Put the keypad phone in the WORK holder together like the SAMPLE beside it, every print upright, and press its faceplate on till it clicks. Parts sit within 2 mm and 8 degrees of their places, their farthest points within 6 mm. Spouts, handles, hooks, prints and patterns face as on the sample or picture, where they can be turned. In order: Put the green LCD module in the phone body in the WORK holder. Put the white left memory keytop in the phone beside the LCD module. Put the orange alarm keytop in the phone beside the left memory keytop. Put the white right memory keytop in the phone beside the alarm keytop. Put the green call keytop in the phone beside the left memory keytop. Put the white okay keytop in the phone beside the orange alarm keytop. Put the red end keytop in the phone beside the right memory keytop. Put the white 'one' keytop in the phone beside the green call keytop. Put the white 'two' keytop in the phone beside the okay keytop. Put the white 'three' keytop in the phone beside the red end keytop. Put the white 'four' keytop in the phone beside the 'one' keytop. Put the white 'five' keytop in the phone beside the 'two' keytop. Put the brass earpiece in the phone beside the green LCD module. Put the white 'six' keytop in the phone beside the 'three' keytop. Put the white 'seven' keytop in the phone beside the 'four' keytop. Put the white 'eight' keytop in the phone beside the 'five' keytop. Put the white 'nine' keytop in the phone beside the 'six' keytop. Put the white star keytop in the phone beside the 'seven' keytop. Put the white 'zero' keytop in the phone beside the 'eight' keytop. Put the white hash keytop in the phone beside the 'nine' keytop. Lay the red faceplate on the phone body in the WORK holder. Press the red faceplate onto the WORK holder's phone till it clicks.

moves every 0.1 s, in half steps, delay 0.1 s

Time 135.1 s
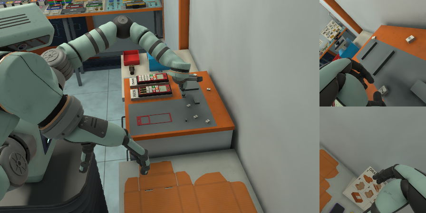C537 R478590330500600500600500502081t513490603i518589604m503590605e406591296 L520681515505600500500500400011t515477591i515444592m506463562e459606526

hold
L499498502
hold
hold
L498504501
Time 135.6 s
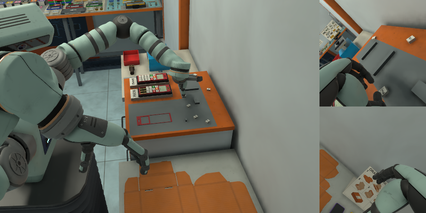C537 R478590330500600500600500502081t513490603i518589604m503590605e406591296 L520681515505600500500500400011t515477591i515444592m506463562e459606526

L499510502
L501514502
L500516500
L498512501
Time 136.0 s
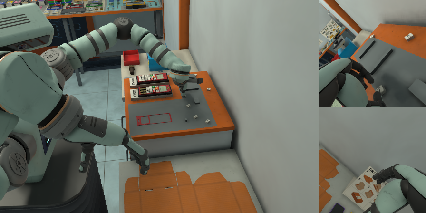C537 R478590330500600500600500502081t513490603i518589604m503590605e406591296 L521684515505600500500500400011t515477591i515444592m506463562e459608526

L499506502
L499502502
L498500501
hold
